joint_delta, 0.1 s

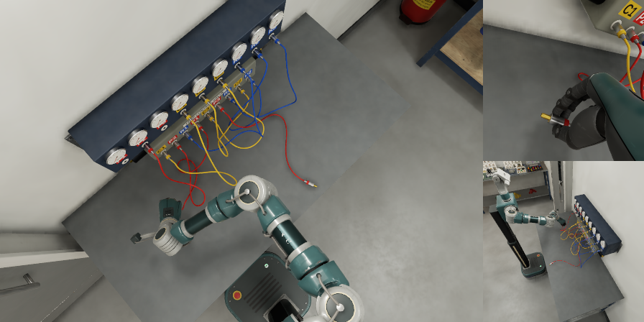R joints 72 13 -109 82 -143 79 -55, 581 16 80, 7 7 -99, 80 -60 1, 9, tips 13 32 125, 24 55 126, 8 57 125, -10 40 58, -21 40 53. Torso joints 866. Base. Camera 324 -115 1322, 16 -15 -97, -69 -72 0

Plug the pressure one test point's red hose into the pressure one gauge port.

R526525583520605564502491t505531487i497486494m497486493r500501498l500501499 B500500500
